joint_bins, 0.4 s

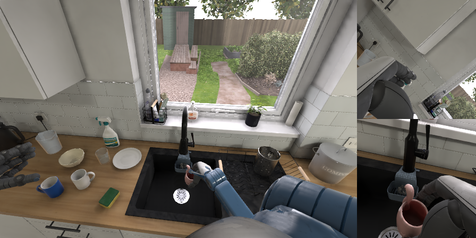R joints -22 13 20 117 8 -57 53, 529 -495 197, 33 25 -91, 59 -80 0, 73, tips 22 18 177, 34 114 178, 9 110 178, -14 61 80, -31 59 72. L joints 13 22 -1 121 70 -53 55, 688 111 654, 9 -99 -9, -100 -8 -4, 136, tips 21 15 175, 30 -148 177, 6 -149 178, -18 -150 173, -40 -147 146. Torso joints 625. Camera 125 -57 1043, 65 -52 -55, -63 -78 0

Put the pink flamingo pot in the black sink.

128 133 106 100 140 163 108 109 128 128 128 128 128 128 128 128 128 128 128 128 128 128 128 128 128 128 128 128 128 128 255 128 128 128 128 128 128 128 128 128 128 128 128 128 128 128 128
